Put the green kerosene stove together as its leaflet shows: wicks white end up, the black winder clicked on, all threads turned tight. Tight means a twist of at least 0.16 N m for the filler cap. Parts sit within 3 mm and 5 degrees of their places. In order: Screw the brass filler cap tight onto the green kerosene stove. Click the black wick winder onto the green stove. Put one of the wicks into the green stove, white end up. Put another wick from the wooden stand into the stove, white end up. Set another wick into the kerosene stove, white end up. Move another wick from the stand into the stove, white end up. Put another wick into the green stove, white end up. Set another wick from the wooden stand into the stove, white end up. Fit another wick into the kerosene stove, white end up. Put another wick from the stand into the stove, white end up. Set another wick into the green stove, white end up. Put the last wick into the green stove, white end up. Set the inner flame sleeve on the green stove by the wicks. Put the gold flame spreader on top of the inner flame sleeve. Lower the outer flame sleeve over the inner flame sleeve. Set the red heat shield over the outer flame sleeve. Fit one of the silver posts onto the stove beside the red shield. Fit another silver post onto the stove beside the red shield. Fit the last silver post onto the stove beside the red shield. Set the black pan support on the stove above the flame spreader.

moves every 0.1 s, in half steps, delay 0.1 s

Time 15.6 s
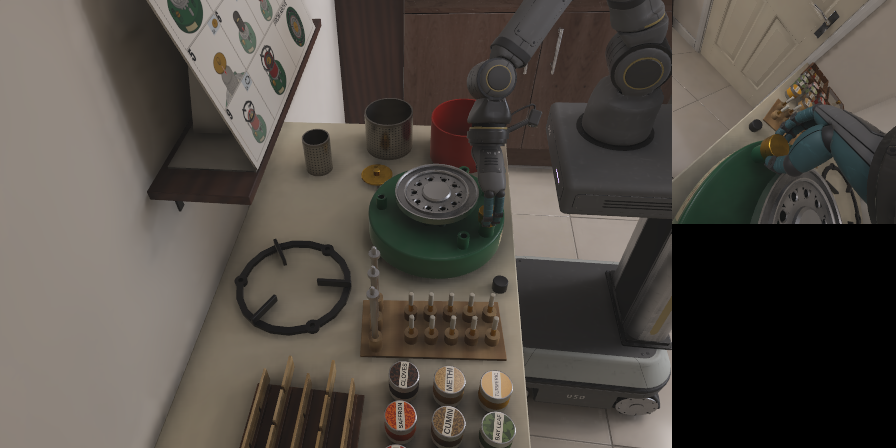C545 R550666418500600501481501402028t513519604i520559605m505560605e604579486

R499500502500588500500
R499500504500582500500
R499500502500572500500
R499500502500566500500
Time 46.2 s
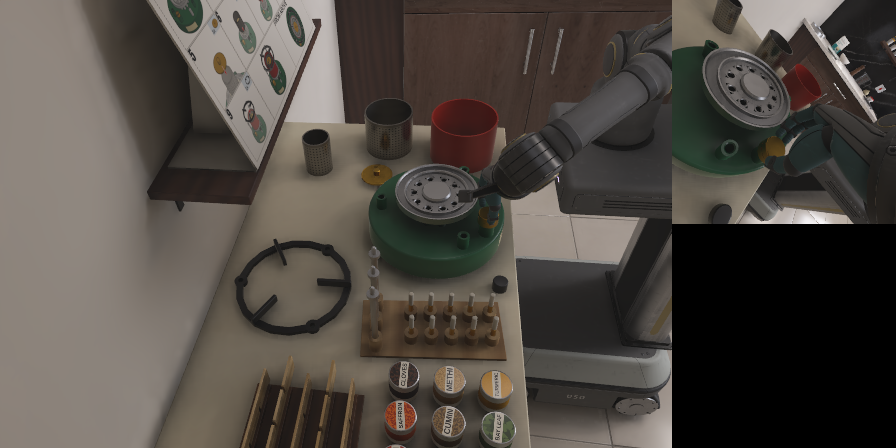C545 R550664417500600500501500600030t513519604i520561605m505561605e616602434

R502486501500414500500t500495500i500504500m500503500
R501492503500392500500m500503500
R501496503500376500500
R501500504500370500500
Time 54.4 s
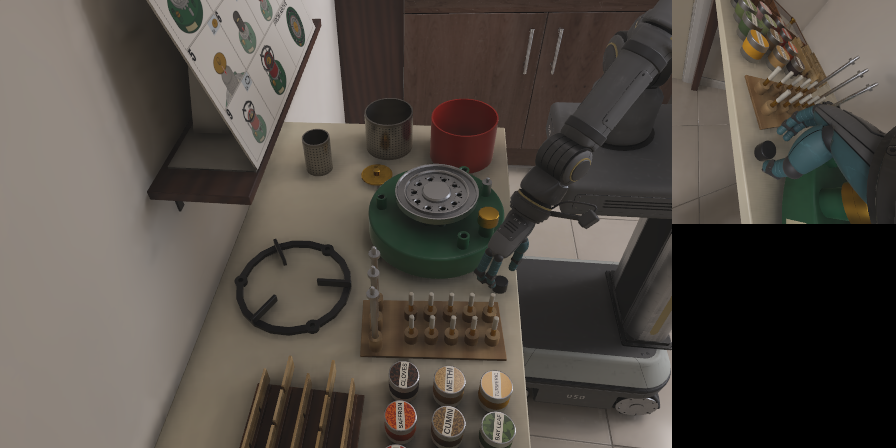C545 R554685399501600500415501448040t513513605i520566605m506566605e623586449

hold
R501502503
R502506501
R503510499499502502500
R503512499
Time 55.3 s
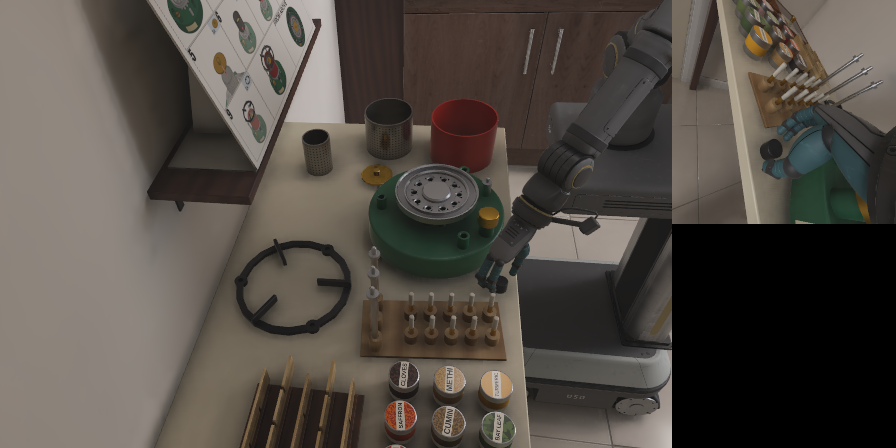C545 R554688398500600500414500449040t513513605i520566605m506566605e622587447

R499506502
R499502502
hold
hold
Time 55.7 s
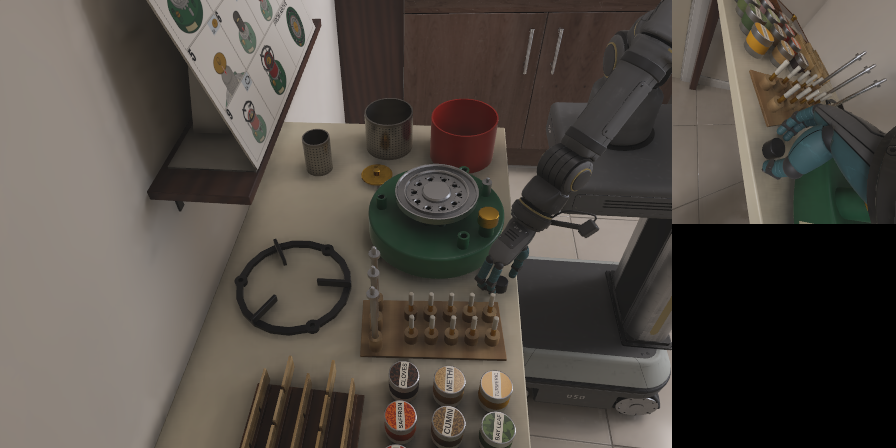C545 R554689398500600500414500449040t513513605i520566605m506566605e622587447

hold
R499500502t500504500i500496500m500497500
R497502501t500509500i500491500m500491500
Rt500512500i500488500m500488500
Rt500512500i500487500m500488500
Rt500507500i500494500m500494500
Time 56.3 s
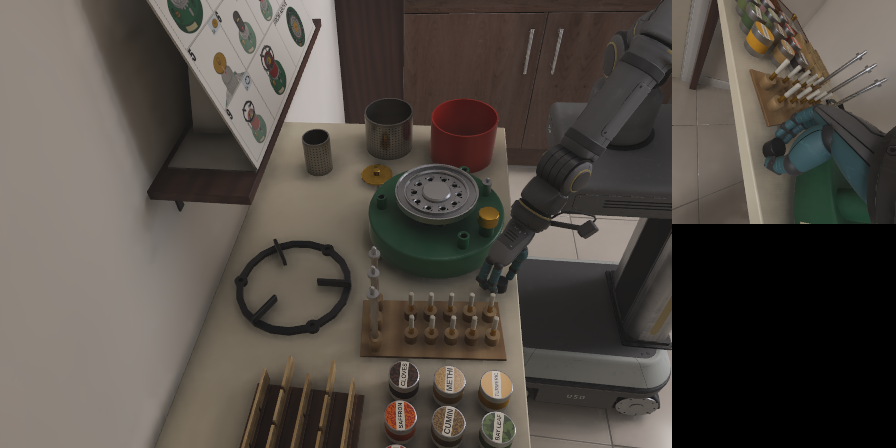C545 R554689398500600500414500449025t513520605i520558606m506558605e621588447

Rt500503499i499498499m500499499
Rt501510497i499496498m499497498
Rt502516494i499493497m499494496
R501490503500498500500t502516495m499493497
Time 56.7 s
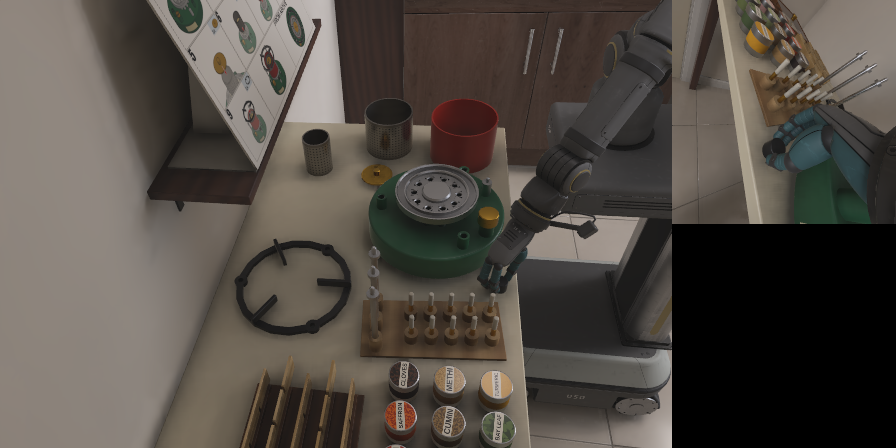C545 R554689398500600500414500449020t512522605i520555606m506555605e621588447

R501472503500496500500t502517495i498490497m500491497
R509444512500484500500
R518412528500466500500m500492497
R530394551499446497500
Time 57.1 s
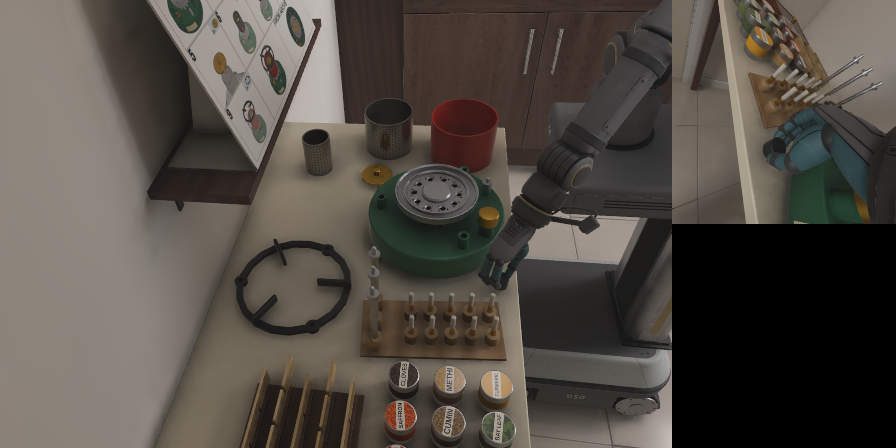C545 R555686399500600500415500447018t513523604i520554605m505554605e622586449

R538392578499432497500
R536400598500424500500
R528412610499420502500
R514426618499418502500
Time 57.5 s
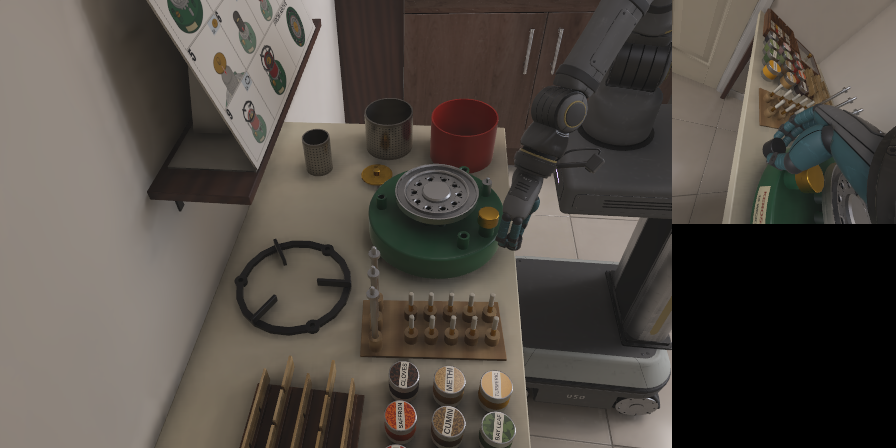C545 R560669409501600500438501422018t513523604i520554605m505554605e620576474

R495440626498418499500
R476454625499426497500
R459472617501436498500
R456490592501452498500
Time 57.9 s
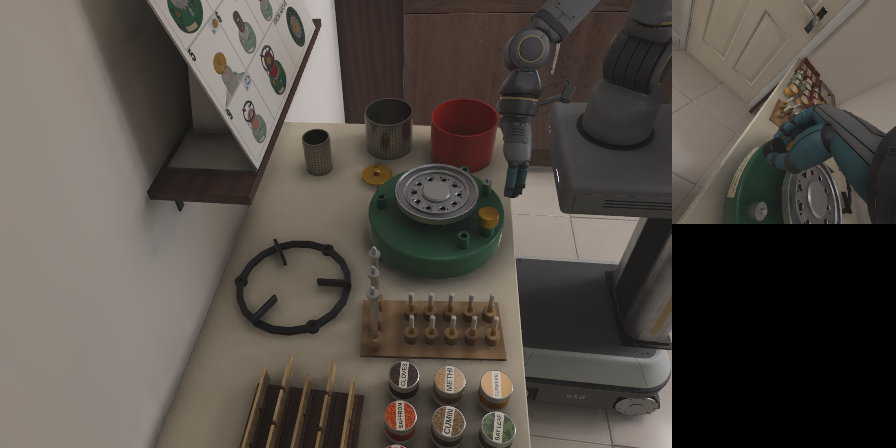C545 R561659429499600500479500402018t513523604i520554605m505554605e625574485

R464506564501468498500
R477512534501482498500
R488510515
hold
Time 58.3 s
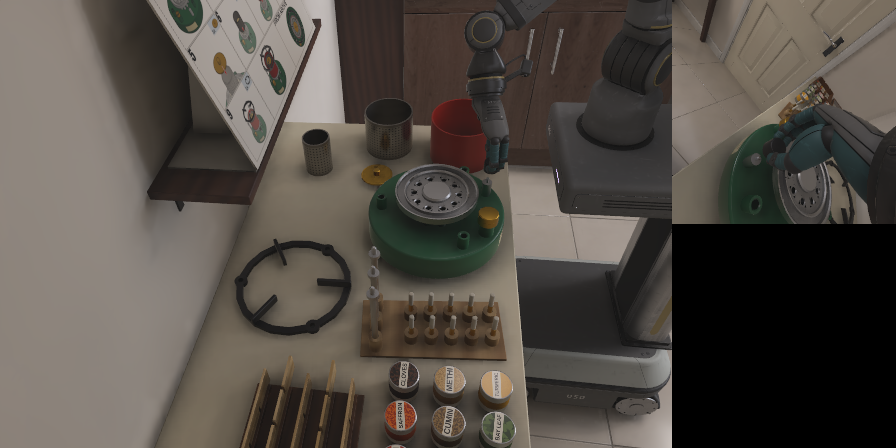C545 R555658441500600500501500400018t513523604i520554605m505554605e619575482

hold
hold
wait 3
R501516503t502525490i498486495m499489495
R502530505t503532486i498483494m499485494
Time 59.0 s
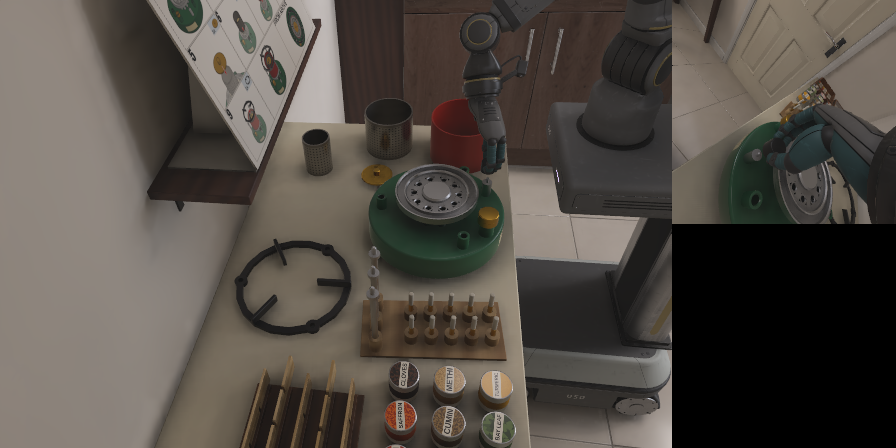C545 R554659442500600500502500400018t513523604i520554605m505554605e618575482

R504538506t504532485m499485493
R502532505i497482493m500485493
R499522502
R499516502
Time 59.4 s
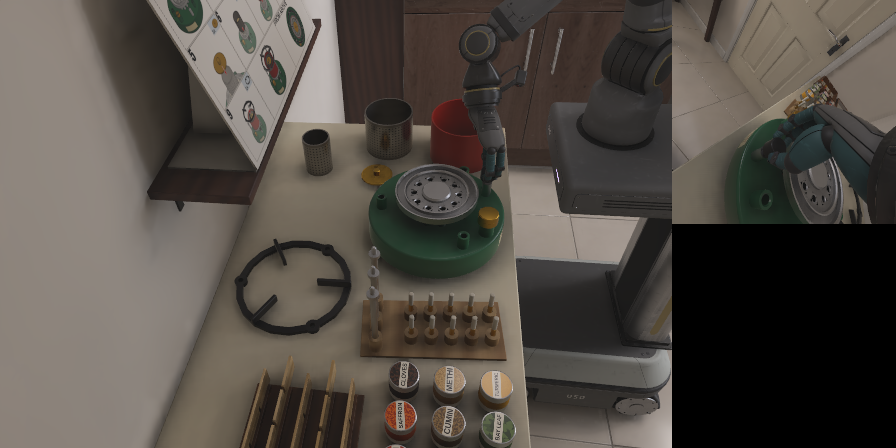C545 R555664442500600500502500400016t512525604i521554605m505554605e616575480

R499512502
R499510502
R499510502
R500514500
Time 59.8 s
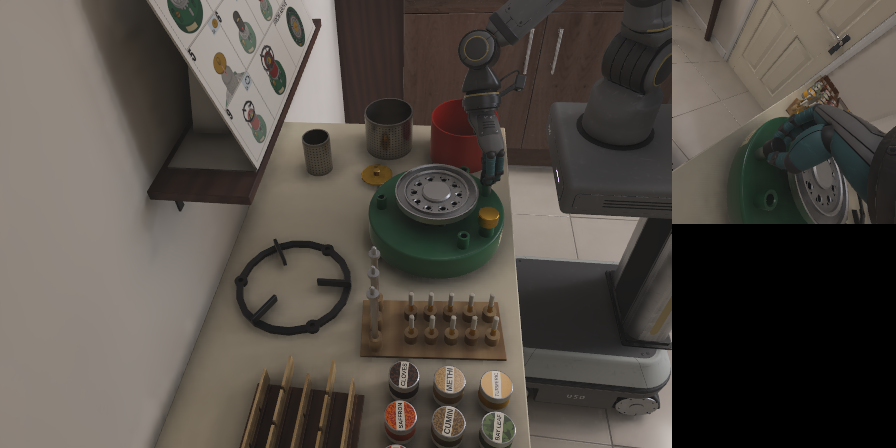C545 R555666442500600500502500400016t512524604i520554605m505553605e615576480

R500518500
R499520502502500501500
hold
hold
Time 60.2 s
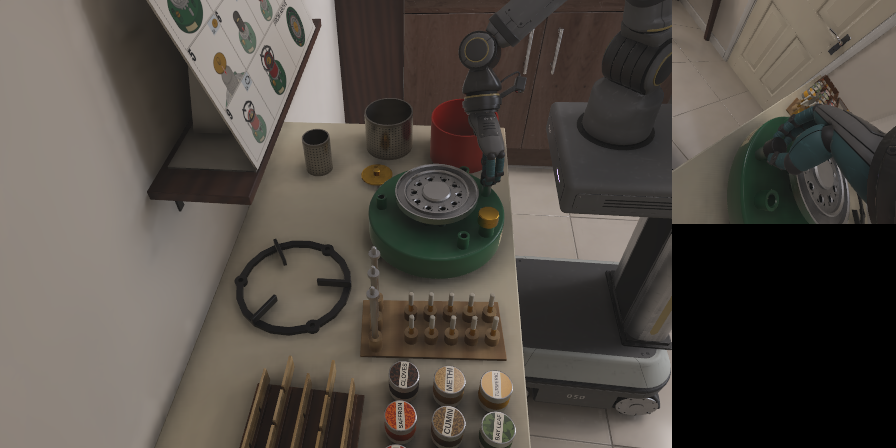C545 R555667442500600500502500400017t512524604i520553605m505553605e614576479

R497516501
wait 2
R497510501
R497504501
R497498501
R497496501
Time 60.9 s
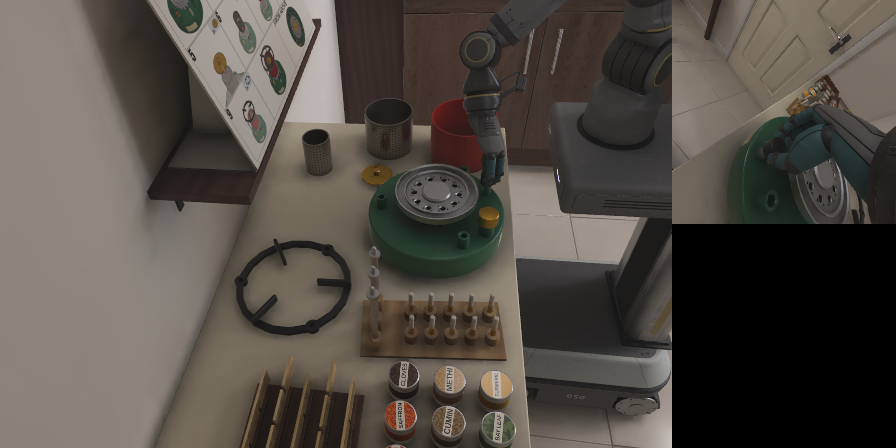C545 R555667442500600500502500400017t512524604i520553605m505553605e615576479

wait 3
R497496501
hold
R497494501
hold
hold
Rt503525491i498487496m499488495
R499492502t501509498i499496499m500496499
R499482502t500499500i500501500m500501500
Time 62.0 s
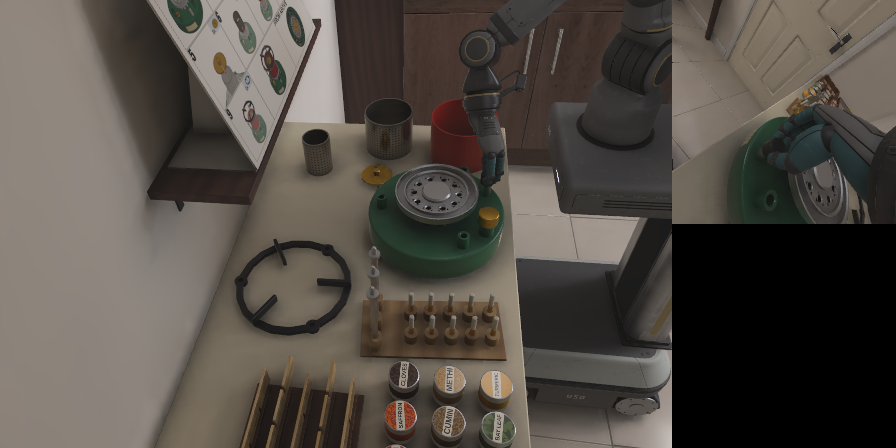C545 R555666442500600501502501400017t512524604i520554605m505553605e615576480

R499474502t500499500
R499468502t500499499i500502499m500502499
R499474502t500497500i500502500m500503500
Rt500493500i500508500m500508500
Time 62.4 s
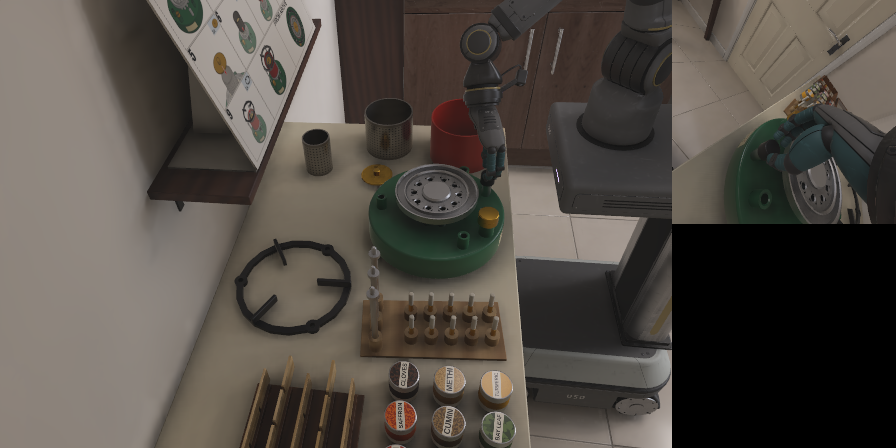C545 R555663442500600501502501400019t512522604i520555605m505554605e617575481

R499492502t500493500i500508500m500508500
hold
hold
hold
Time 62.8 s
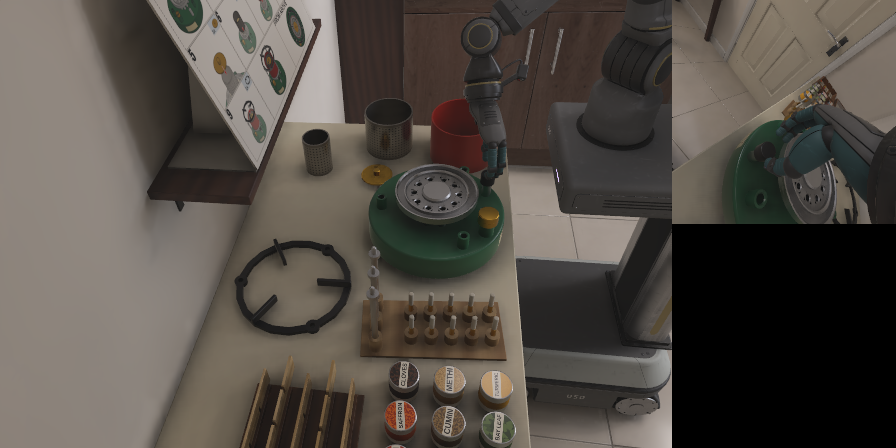C545 R555661442500600501502501400034t512516604i520563605m505563605e618575482

hold
R493490489498504499500t501505500i500495500m500496500
R482482472498508499500
R461476437500518500500m500496500
R441480406500530500500t500501500i499499500m500499500
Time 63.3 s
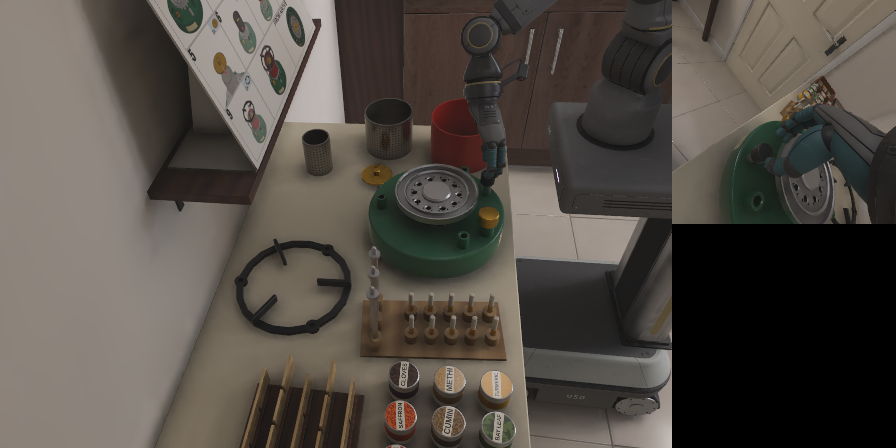C545 R554660441500600500500500400030t513518604i520560605m505561605e617575481

R425486379500540500500t501511498i499495499m500495499
R417494365500548500500t500500501i499500500m500501500
R413500360499554502500t501509498i500495499m500495499
R414504358497558501500t499496501i500501501m500501501e458542412
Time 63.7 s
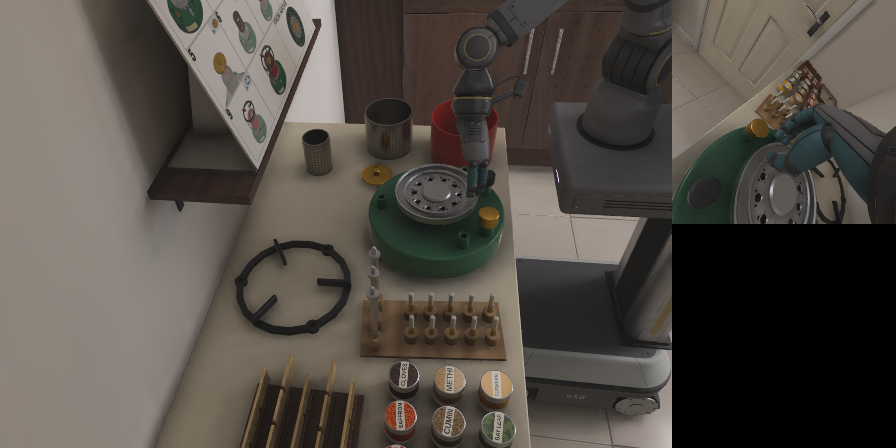C545 R543657423501600501481501402020t513524603i520557605m505557604e611578474

R414510358497558503500e460554400
R414516358497558503500t499495501e464570389
R413524360499556504500
R416530363499552504500
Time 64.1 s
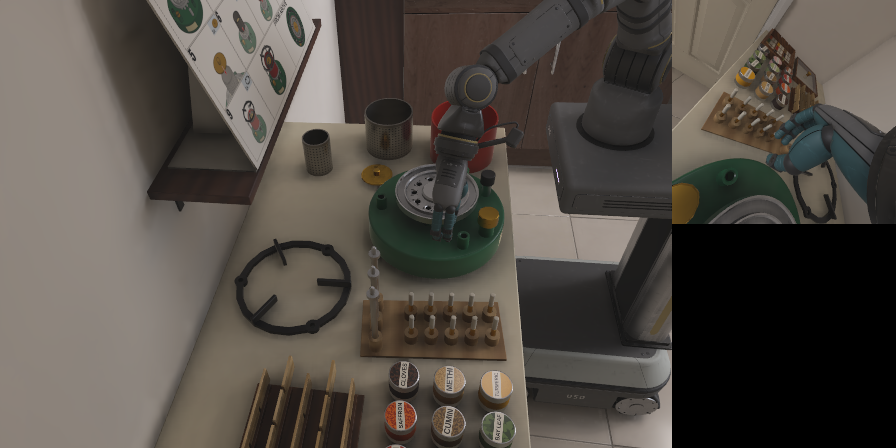C545 R529659400501600501451501413024t513521604i520558606m505558605e604586458

R427540380499544504500
R441550400499536504500
R462550435497524501500
R480544463497516501500
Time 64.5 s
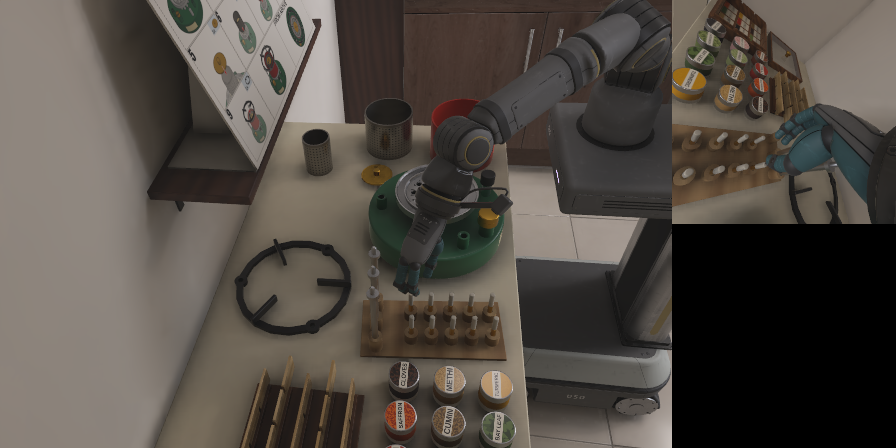C545 R516665379501600501429501429024t513521604i520558606m505558605e597605441

R490528486
hold
hold
hold
